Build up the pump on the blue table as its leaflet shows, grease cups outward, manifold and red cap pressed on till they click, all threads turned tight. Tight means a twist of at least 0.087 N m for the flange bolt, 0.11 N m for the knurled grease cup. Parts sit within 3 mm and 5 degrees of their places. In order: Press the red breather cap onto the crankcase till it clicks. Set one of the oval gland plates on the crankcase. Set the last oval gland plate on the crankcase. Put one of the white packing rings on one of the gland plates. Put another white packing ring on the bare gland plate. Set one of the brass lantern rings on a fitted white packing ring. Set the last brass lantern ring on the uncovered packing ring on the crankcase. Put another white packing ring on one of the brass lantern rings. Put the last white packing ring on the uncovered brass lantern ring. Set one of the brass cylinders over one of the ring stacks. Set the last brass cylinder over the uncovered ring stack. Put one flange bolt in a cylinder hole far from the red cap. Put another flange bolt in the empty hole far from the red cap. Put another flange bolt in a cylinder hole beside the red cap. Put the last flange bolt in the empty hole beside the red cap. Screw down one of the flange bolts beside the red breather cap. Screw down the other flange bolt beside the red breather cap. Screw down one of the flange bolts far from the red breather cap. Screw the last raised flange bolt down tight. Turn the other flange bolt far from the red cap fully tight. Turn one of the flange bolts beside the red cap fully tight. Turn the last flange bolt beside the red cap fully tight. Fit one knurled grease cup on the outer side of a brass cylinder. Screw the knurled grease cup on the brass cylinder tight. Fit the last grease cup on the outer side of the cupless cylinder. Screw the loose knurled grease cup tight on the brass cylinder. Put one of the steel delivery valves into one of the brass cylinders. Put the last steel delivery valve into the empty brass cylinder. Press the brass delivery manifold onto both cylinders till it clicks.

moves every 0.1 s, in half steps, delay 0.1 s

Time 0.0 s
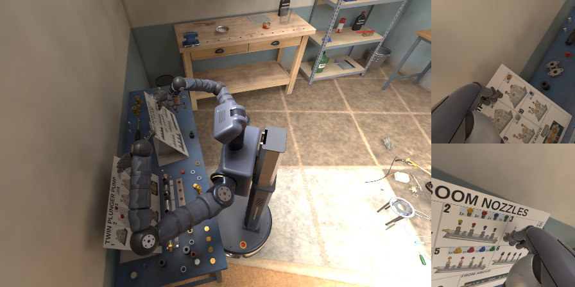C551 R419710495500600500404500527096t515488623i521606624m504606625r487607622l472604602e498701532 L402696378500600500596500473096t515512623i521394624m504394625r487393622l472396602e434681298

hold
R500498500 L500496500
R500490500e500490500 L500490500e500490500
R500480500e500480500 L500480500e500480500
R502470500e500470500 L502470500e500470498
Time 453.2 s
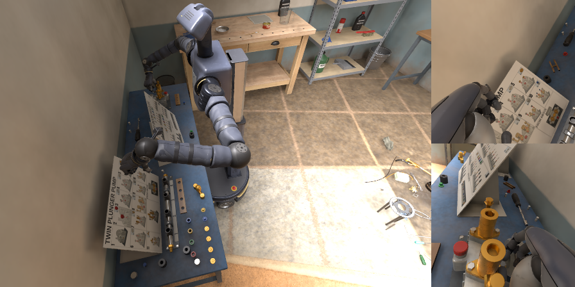C551 R376742585533593487477495403005t517532606i519559609m506545563r490543556l478542551e433667622 L416676364500600500596500471023t517479606i516427608m506456574r490460566l479461560e513650360

R500498498500472500500
R500498498500480500500i499502499m500499503r500498502l500499502
Rt500501500m500498507r500499504l500499503
Rm500498507r500498507l501498506
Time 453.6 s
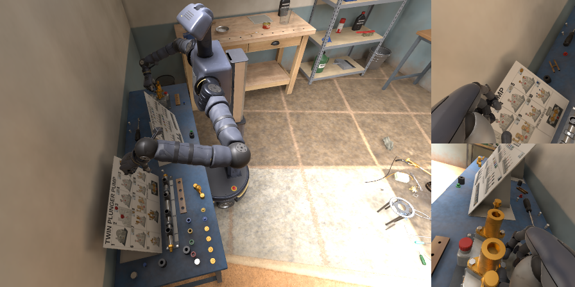C551 R376741585535593492492495400007t517531606i519561608m506545564r490542557l478541552e430669619 L415676364500600500596500471023t517479606i516427608m506456574r490460566l479461560e513650360

Rm500500507
R500500500500498500500m500500505r500500504l500500503
R500500500500484500500i500499500r500500502l500500502
R500500498500468500500r500500502
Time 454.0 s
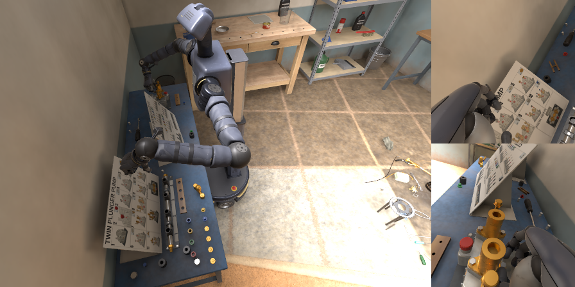C551 R376741585535593493494495400006t517532606i518562608m506543573r490541563l478540557e429670619 L415676364500600500596500471023t517479606i516427608m506456574r490460566l479461560e513650360

R499500496500452500500l501499502
R499500496502442500500r500500502e452512465
R500498498502440500500r500499501
R500498498502442500500r500499501
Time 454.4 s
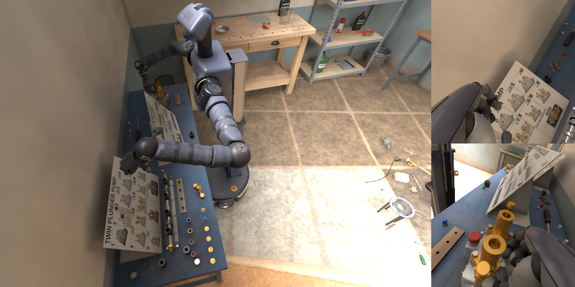C551 R376741585535594506529495405005t517532606i518562608m506543574r490541565l479539559e420673612 L415676364500600500596500471023t517479606i516427608m506456574r490460566l479461560e513650360

R502500498500448498500
R504498497500454498500
R502498500502464500500
R502500500502470500500
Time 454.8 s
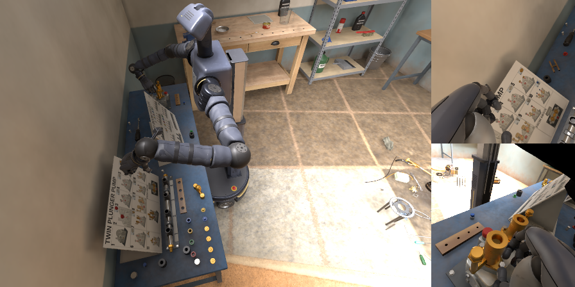C551 R377741585531593518562495421005t517532606i518562608m506543574r490540566l479539559e415674607 L415676364500600500596500471023t517479606i516427608m506456574r490460566l479461560e513650360

R500504498500480500500
R500506498500488500500
R502504500500494500500
hold
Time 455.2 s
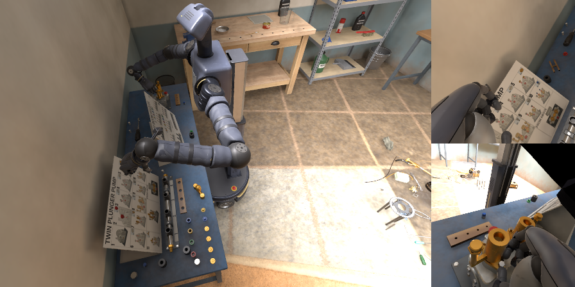C551 R376742585528593522571495430005t517532606i518562608m506543574r490540566l479539559e414675606 L415676364500600500596500471023t517479606i516427608m506456574r490460566l479461560e513650360

hold
R500500502
hold
Rt500505500i500497500
Ri500499500
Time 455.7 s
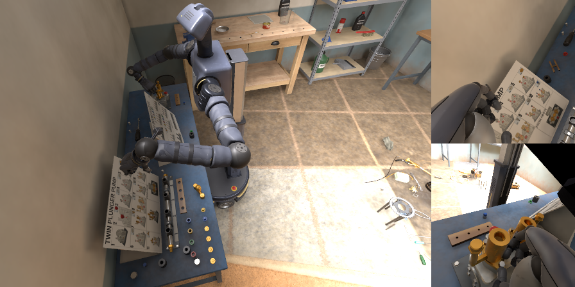C551 R376742585528593523572495431004t517533606i518561608m506543574r490540566l479539559e414675606 L415676364500600500596500471023t517479606i516427608m506456574r490460566l479461560e513650360

hold
Rt500501499i500497499
Rt502510494i503488493m500500498r500501498l500501498
Rt503519488i505480487m500500497r500500497l501500497
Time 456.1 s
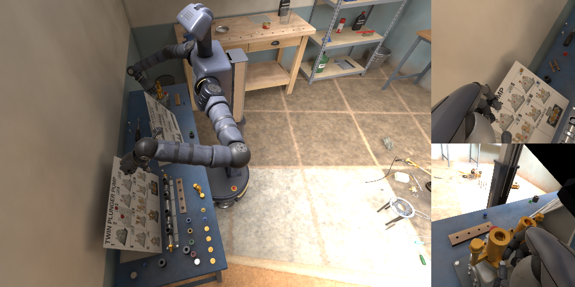C551 R376742585528593523572495430000t517536606i519557606m507543573r490540566l479539559e414675606 L415676364500600500596500471023t517479606i516427608m506456574r490460566l479461560e513650360

Rt503522485i504481486m500500497r500500497l501500497
Rm500500497r500500497l501501497
Rt503521486i504481488m500500497r500500497l501500497
Rt504523484i505479485m500500497r500500497l500500498
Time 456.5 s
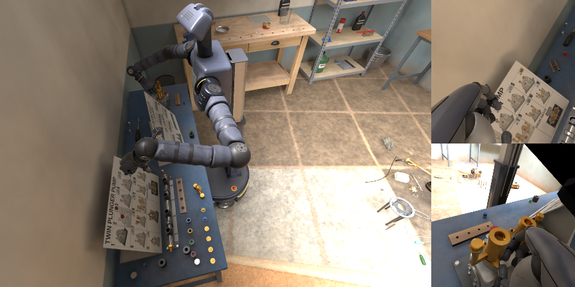C551 R376742585528593523572495430000t517536606i519557607m507543569r490540561l479540555e414675606 L415676364500600500596500471023t517479606i516427608m506456574r490460566l479461560e513650360

Rm500500497r500500497l500500498
R502502500500502500500t504523483m500500497l500500498
R500504498500508500500m500500497r500501497l500501498
R497506496500512500500
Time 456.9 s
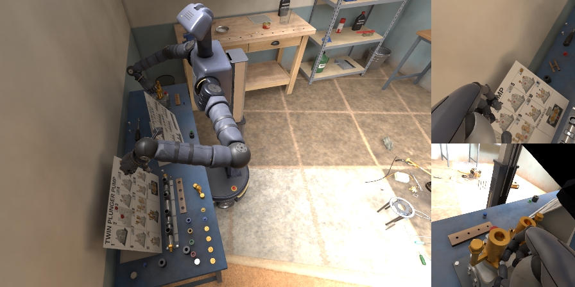C551 R376742585529593522570495429000t517536606i519557607m507543565r490540558l479540553e414675606 L415676364500600500596500471023t517479606i516427608m506456574r490460566l479461560e513650360

R497506496500516500500m500501498l500501499
R497506496498516500500
R498506498498516500500r499501499l500501499
R498506498500516500500
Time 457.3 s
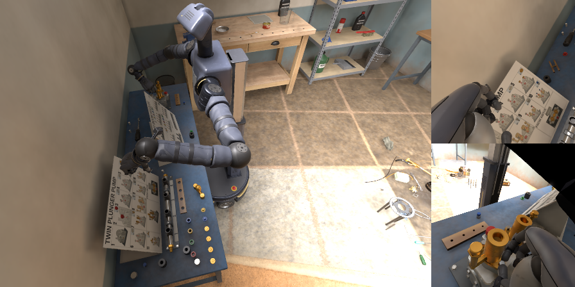C551 R376742585531593518562495422000t517536606i519557607m507544564r490541557l478541551e415675607 L416676364500600500596500471023t517479606i516427608m506456574r490460566l479461560e513650360

R498506498500518500500
R498506498500518500500m500501499r500502499
R498506498500516500500
R498506498500516500500
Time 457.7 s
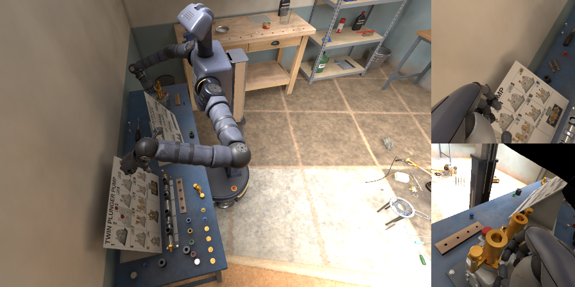C551 R376742585533593515552495415000t517536606i519557607m507545563r490543556l478541551e416675608 L416676364500600500596500471023t517479606i516427608m506456574r490460566l479461560e513650360

R498506498500516500500
R498506498500518500500
R498506498500518500500
R498506498500516502500
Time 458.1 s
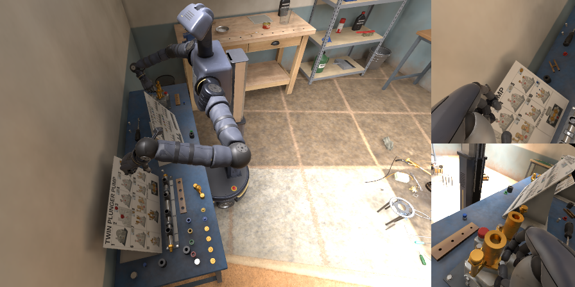C551 R376742585535593511542495409000t517536606i519557607m507545563r490543556l478541551e418675610 L416676364500600500596500471023t517479606i516427608m506456574r490460566l479461560e513650360

R498506498498516502500
R498506498498518500500
R498506498500518500500
R498506498500518500500
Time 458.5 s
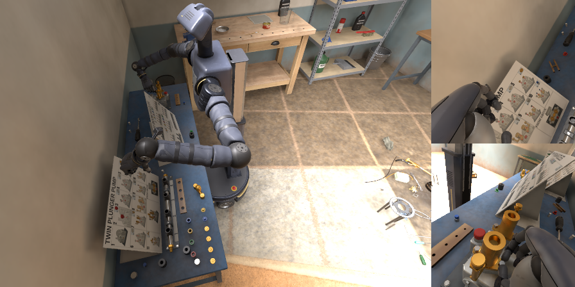C551 R376742585535593507532495405000t517536606i519557607m507545563r490543556l478541551e420674612 L416676364500600500596500471023t517479606i516427608m506456574r490460566l479461560e513650360

R498506498500516500500e508492509
R498506498500516500500
R498506498500516500500
R498506498500514500500
